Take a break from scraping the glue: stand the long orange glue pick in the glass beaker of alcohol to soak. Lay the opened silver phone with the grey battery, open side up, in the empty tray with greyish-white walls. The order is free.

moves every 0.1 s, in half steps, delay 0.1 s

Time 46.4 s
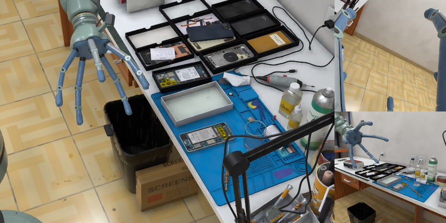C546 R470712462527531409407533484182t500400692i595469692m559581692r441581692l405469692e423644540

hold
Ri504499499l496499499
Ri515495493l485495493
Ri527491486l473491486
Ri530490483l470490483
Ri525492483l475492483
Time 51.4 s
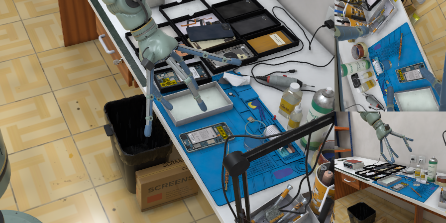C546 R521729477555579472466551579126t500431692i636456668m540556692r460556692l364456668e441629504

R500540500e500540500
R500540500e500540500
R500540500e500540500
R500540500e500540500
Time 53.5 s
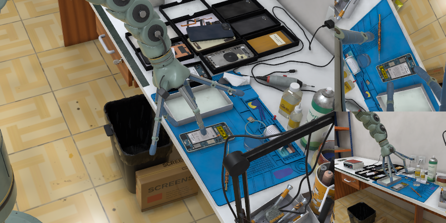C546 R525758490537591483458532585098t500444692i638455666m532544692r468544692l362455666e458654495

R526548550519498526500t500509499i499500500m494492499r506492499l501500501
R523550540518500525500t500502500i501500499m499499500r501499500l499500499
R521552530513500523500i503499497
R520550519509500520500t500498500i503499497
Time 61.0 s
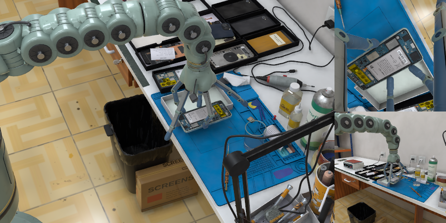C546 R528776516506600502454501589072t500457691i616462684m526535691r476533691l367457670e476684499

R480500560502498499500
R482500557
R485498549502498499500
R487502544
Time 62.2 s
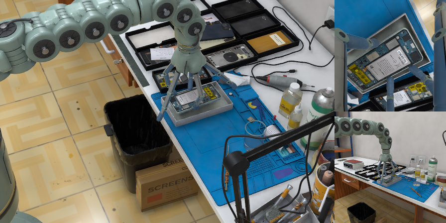C546 R523778533506600503453500588072t500457691i616462684m526535691r476533691l367457670e473687510

R501518502499500503500
R501522502
R503524501
R500520500498500501500
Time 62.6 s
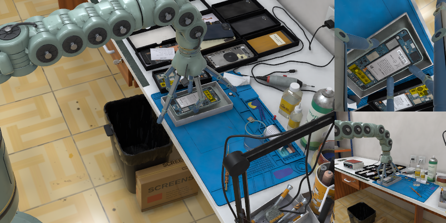C546 R523782533504600502453500588072t500457691i616462684m526535691r476533691l367457670e474692510

R503518501
R501514502
R500508500
hold
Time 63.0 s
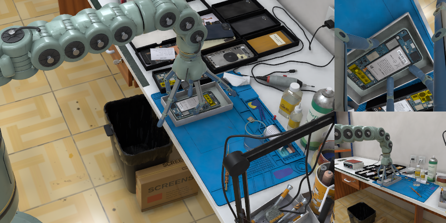C546 R524786533504600501453501588072t500457691i616462684m526535691r476533691l367457670e475696511

hold
hold
R498500501501500502500t500523494i504499498m489485496r511485496l498499498
Rt500499500i501500500m500500501r500500501l499500500
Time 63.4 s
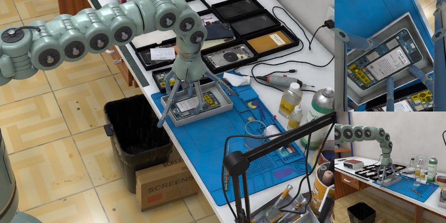C546 R524786533503600502453500588073t500457691i617462683m526535691r476533691l366457670e475696511

R500500500m501501500r499501500
Rt500499500m501501500r499501500l502501501
Rt500499500m501501500r499501500
Ri503499498r499502500l497499498
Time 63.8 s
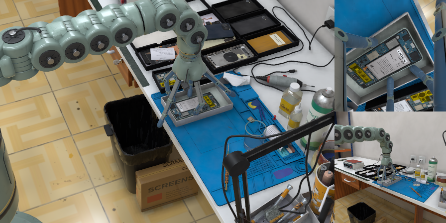C546 R523786533503600502453500588077t500454691i615463685m527537691r475534691l372458674e475697511

R500494500l497499498
R500484500499500498500l497499497
R499470498500500496500l497499497
R494458496502500495500i510497492r499502500l495498496
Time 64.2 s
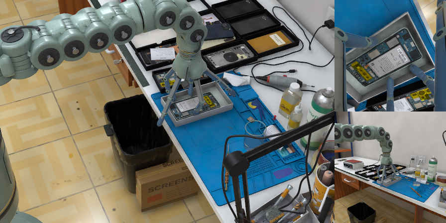C546 R524782533505600502453501588079t500454691i617462683m527538691r474536691l368457672e474692510

R493456494503500496500i513496490l495498495
R494462496503500496500i510497493l497499497
R495476498i516495486l495498495
R497488499i511496491l495498495
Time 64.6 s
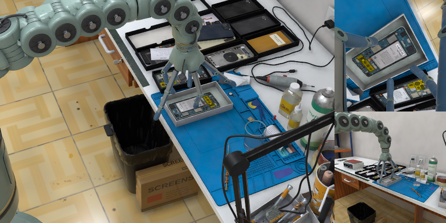C546 R522775533508600504453500588081t500453691i629458674m527538691r473537691l366456670e471681509

Ri509497492l495498495
Ri504499496
Rl495498495
Rt500497501i499500501m502502501r498503501l498499498
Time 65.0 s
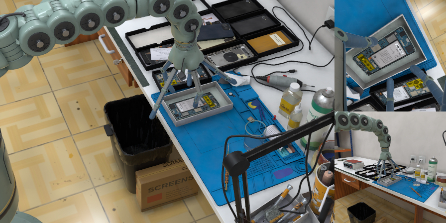C546 R522774533508600504453500588081t500453691i637455666m527538691r473537691l364456668e471681509

Rt500484504i489503509m509513503r490513503l508503507
Rt500467504i474509519m520528503r480528503l524508517
Rt500460500i465511521m526535500r474535500l531510519
Rt500469497i471509515m520528497r480528497l522507511
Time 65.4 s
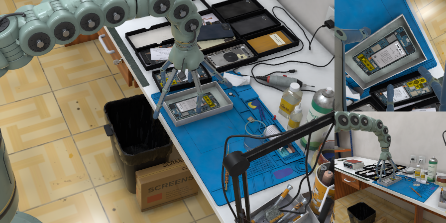C546 R522774533508600504453500588152t500418695i611464685m549567695r452567695l390464687e471681509

Rt500481496l515505504
Rt500490498i494502502
Rm501501499
Rt500501500
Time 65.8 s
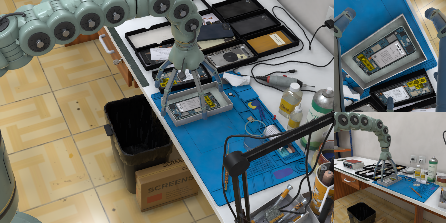C546 R522774533508600504453500588182t500398691i595469692m559581692r441581692l405469691e471681509

R500496496500498496500t500513500i495502500m497496500r503496500l505502500
R502494486498494490500t500513500i490503500m494491500r506491500l511503500
R502490471497490484500t500510500i489503500m493491500r506492500l511504500
R506486460496486478500t500506500i490503500m494492500r506492500l511504500
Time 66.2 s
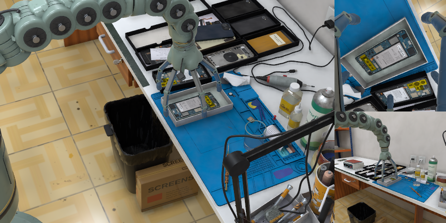C546 R523773530514599503450505586165t500412692i585472692m552572692r448572692l416473692e468675508

R506480451496482473500t500505500i490503500m494491500r506492500l511504500
R508478450495480469500t500505500i490503500m494491500r506492499l511504500
R508478446492480468500t500506500i490503500m494492500r506492500l511504500
R505480445492480468500t500507500i490503500m494491500r506492500l511504500
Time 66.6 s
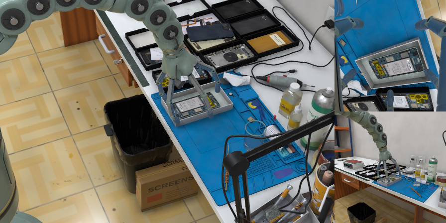C546 R526769519535593503441520578142t500420692i572477692m544561692r455562692l430477691e458664503

R508482446494480468500t500508500i490503500m494491500r507491500l511504500
R509482445494480468500t500508500i490503500m494491500r506491500l511504500
R509484445492480473500t500509500i489503500m494491500r506491500l511504500
R513486443491480476500t500509500i489503500m493491500r507491500l511504500
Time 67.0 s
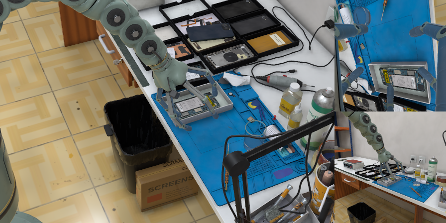C546 R529764507555583506436538567116t500431692i558481692m536549692r464550692l445482691e451659496

R517492441492480482500t500509500i489504500m493491500r507491500l511504500
R524500442489478492500t500509500i489504500m493490500r507491500l511504500
R532506445486478502500t500510500i489504500m493490500r507490500l511504500
R536512445483478510500t500510500i488504500m493490500r507490500l511504500
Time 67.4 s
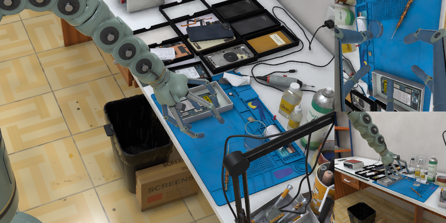C546 R534763495559580509429547552087t500444692i544486692m527537692r473538692l459487692e454660483

R544514442481478516500t500512500i488504500m493490500r507490500l512504500
R545518439480478518500t500512500i488504500m492490500r508490500l511504500
R544520438477478522500t500512500i494502500m496495500r507491500l505502500e548540484
R545522439477478522500t500513500i494502500m496495500r504495500l504501500e554540512
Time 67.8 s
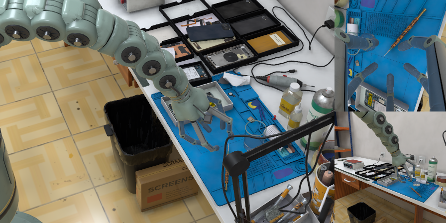C546 R541768481545589507415541533055t500460692i530490692m518525692r482525692l473491692e464667470

R541516456479482516500t500513500r502497500e554538521
R530512470484488512500t500509497i484505495m490487495r509488495l514505496
R520510477489490510500t500502500i499500500m500499500r500499500l501500500
R521502479490490507500t500500501m502503501r498503501l496499501e527520496
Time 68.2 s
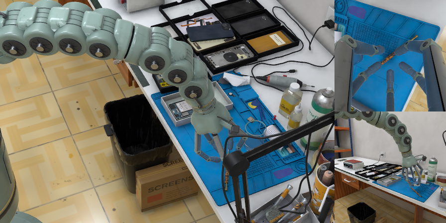C546 R547771472534594501408534518033t500473690i519494689m512516689r488516689l481494690e473675473

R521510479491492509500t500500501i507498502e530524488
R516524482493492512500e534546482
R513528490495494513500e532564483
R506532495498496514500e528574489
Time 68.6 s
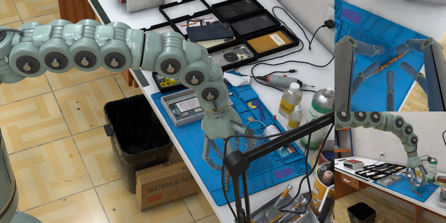C546 R550775468526597497404526511042t500473691i526492691m516522692r484522691l474492691e480685470

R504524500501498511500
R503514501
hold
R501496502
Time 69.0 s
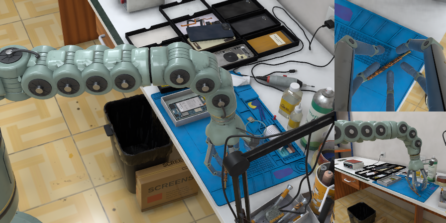C546 R550779468521598498403521510042t500473691i526492691m516522692r484522692l474492691e483694469

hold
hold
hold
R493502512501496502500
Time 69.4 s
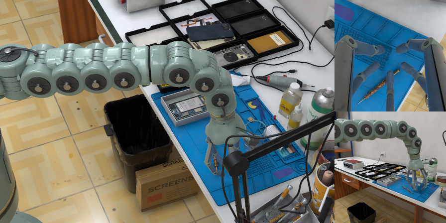C546 R550778468521598498403521510042t500473691i526492691m516522692r484522692l474492691e483693469

R484502527500492504500
R479502536501488506500e495498509
R478504539501488506500e495504504
R481504531501490506500e496506502
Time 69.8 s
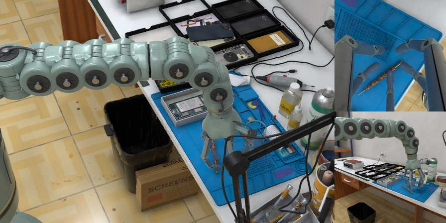C546 R547779475518598499402518503042t500473691i526492691m516522692r484522692l474492691e482692471

R484502527502492504500e497506504
R491504513e498504501
R495500504501498502500e500504500
hold
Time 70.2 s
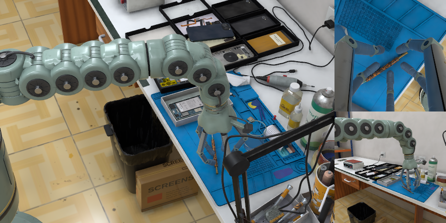C546 R544779479516599500401516499042t500473691i526492691m516522692r484522692l474492691e481692472

R500502500
hold
hold
R499500503
R498504505
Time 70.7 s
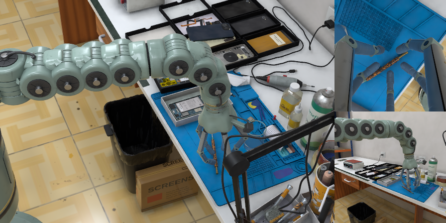C546 R544779479516599500401516499042t500473691i526492691m516522692r484522692l474492691e481692472

R497506508
R497508508
R497508508
R497506508
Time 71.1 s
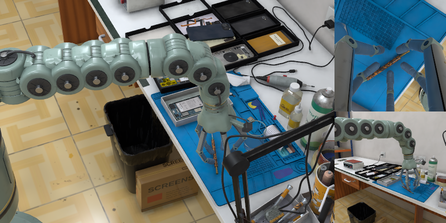C546 R544781480516599500401516499042t500473691i526492691m516522692r484522692l474492691e481693473

R497506508
R499508507
R499510503
R500510500
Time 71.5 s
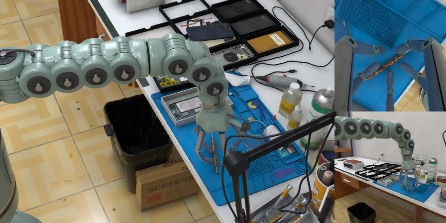C546 R543782482516599500401516499042t500473691i526492691m516522692r484522692l474492691e481693474

R500510500
R500510500
R500508500
hold
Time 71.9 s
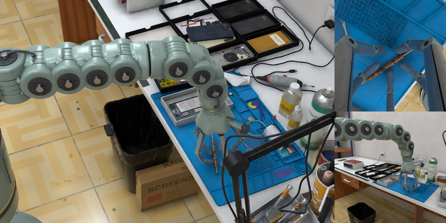C546 R543785482516599500401516499042t500473691i526492691m516522692r484522692l474492691e481694474

R500504500
R500504500
R500506500
R500504500
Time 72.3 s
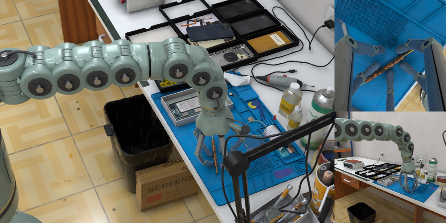C546 R543786482516599500401516499042t500473691i526492691m516522692r484522692l474492691e481695474

R500504500
R500506500
R500500500
hold
hold
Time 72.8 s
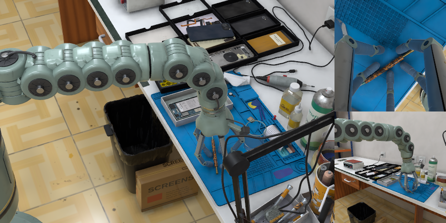C546 R543786482516599500401516499042t500473691i526492691m516522691r484522691l474492691e481695474

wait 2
Rm501501500
Rt500501500i499500500m500499500r501499500l501500500
Rt500505500i495502500m497496500r503496500l505502500
hold
Rt500505500i495502500m497496500r503496500l505502500
Rt500505500i495502500m497496500r503496500l505502500
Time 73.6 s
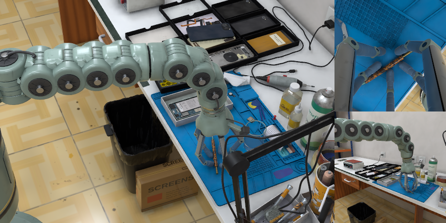C546 R543786482516599500401516499033t500477691i521493691m513518691r487518691l479493691e481695474

Rt500505500i495502500m497496500r503496500l505502500
Rt500505500i495502500m497496500r503496500l505502500
Rt500505500i495502500m497496500r503496500l505502500
Rt500505500i495502500m497496500r503496500l505502500
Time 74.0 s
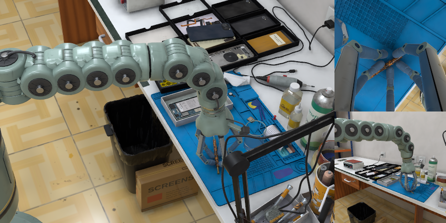C546 R543786482516599500401516499020t500484691i516495692m510513692r490513692l485495692e481695474

Rt500505500i500500499m500500499r500499500l505502500
R500502500t500505500m500501499l506502499
Rt500505500l506502499
Rt500505500l506502499
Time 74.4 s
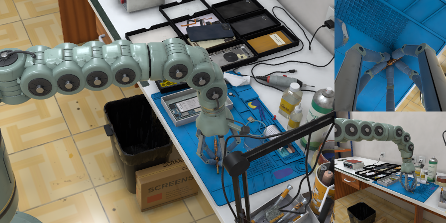C546 R543786482516599500401516499016t500491691i515495691m510513691r491513692l489497692e481695474

Rt500505500i501500500
Rt500505500l507502499
hold
Rl507502499
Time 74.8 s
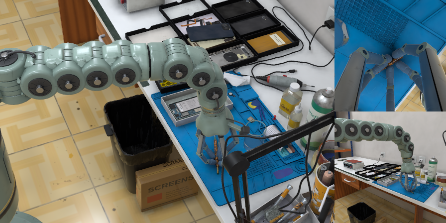C546 R543786482516599501401516499013t500495692i516495691m510514691r490513692l490497693e481695474

Rt500507496i493502497m496494497r506492496l510503495
Rt500509495i490503496m494491496r507490495l513504493
Rm495493497l513504494
Rt500508497i493502498m494492497r507490496l514504494
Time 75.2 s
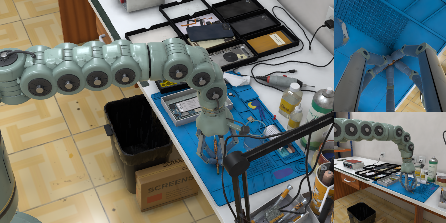C546 R543786482516599501401516499009t500498691i511497689m509512690r491512691l491497692e481695473

Rt500509497i493502498m493491496r508488495l515505493
Rt500510496i491503497m492489495r509487494l517506492
Rt500511495i490503496m491488495r510486493l518506492
Rt500512495i489504496m490487494r511484493l520506491
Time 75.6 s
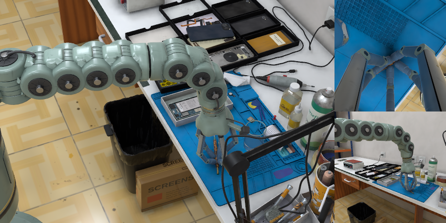C546 R543786482516599500401516499009t500498691i510497689m509512690r491512691l491497692e481695474

Rt500513494i487504495m489485493r512483492l522507490
Rt500513494i486505494m488484492r513482491l523507489
Rt500514493i485505493m487483491r514480490l524508488
Rt500515492i484505492m486481490r515479489l525508487
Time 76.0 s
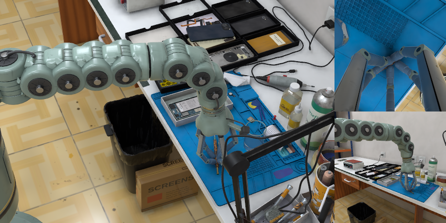C546 R543786482516599500401516499008t500499691i509497689m509512691r491512692l492497692e481695474

Rt500516492i483506491m485480489r516478488l527509486
hold
hold
R500502500
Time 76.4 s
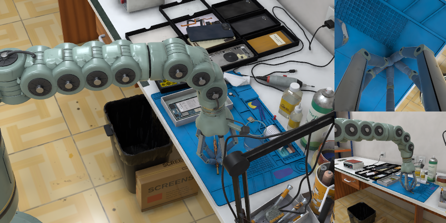C546 R543786482516599500401516499008t500501689i508498688m509512691r491512692l492497692e481695473

R500500500
R500496500
R500492500502500499500
R500482500503500496500i483505492r517477487
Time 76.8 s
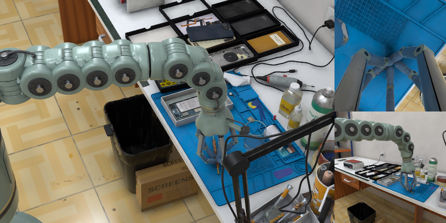C546 R543785482516599501401516499007t500501690i508498688m508511690r491512692l492497692e481694473

R497468499501500493500
R499452498496498486500
R505436496490494483500
R510430498483488482500
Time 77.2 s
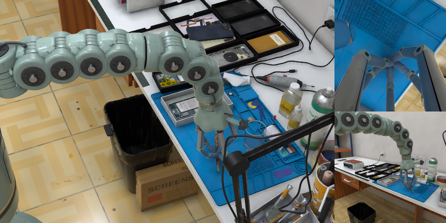C546 R544777481523597499403523498006t500502689i508498688m506508689r491512692l492498692e476681475

R515428495475486481500
R515428495474486481500
R517432499474486481500
R521440501472486482500
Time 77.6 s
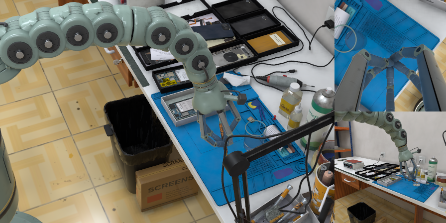C546 R548761479537592486408535483006t500502689i508498688m506508689r491512692l492498692e469670483

R520452506470486483500
R524460509470486483500
R523464511468486484500
R524470513469486486500
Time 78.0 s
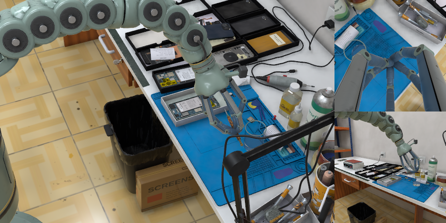C546 R553751480550582472415540465006t500503689i508498688m506508689r491512692l493498692e465670492

R525470515469486486500
R523470516470486483500
R518480516476488487500
R508492507486494493500
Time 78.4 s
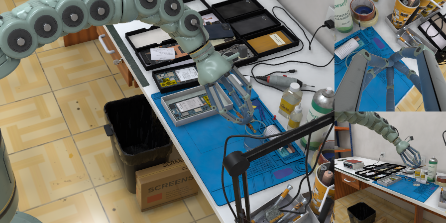C546 R559743482562568461424539448006t500503689i508498688m505508689r491512692l493498692e463674498

hold
R499500498
Rt500508496i490503496m493490495r512483491l520506490
R500500500t500499500i502499501m501501500r505493497l508503497
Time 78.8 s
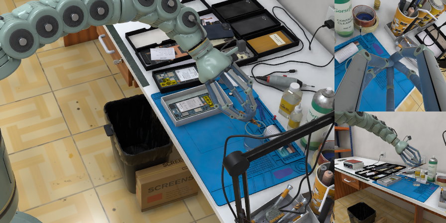C546 R560743482563566459425538445006t500503689i508498688m505508689r491512692l493498692e463675498

R499500503t500498500i503499501r504494497l507502497
Rm501501500
R501500502497500499500
R503498501496498497500
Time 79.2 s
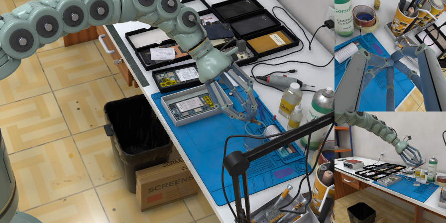C546 R559743483563566459425538445007t500501689i511496689m507510689r491512691l491497692e463675499

R510490507489492494500t500499501m499499500
R518482514476488491500i499500500
R524484522469484490500
R527488525467484491500
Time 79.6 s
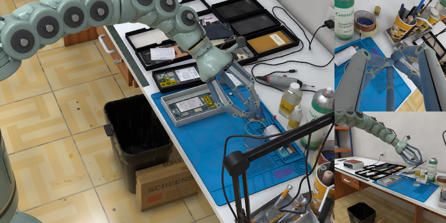C546 R563740485568558455430533436007t500501689i511496689m507510690r491512691l491497692e462680502

R528488522467484491500
R528494522468482493500r504494498
R525494521468482493500e503528521
R524498522468482493500e503526525
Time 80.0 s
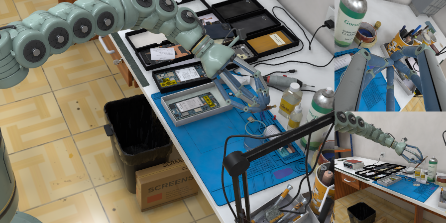C546 R569737489577543453441519422007t500501689i511496689m507510690r491512691l491497692e464688506

R520502524471484494500e502524523
R514506520474486492500e500524518
R506510517479488492500e495520513
R499514516484488494500e492520511
